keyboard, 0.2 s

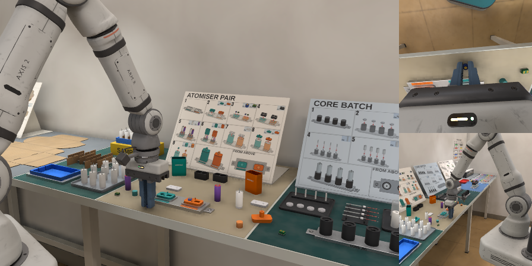R -138 392 904, 0 100 0, -88 0 48, 10. Base. Camera 1208, 0 21 98, 100 0 0

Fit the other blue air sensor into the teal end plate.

> r13 e2 x2
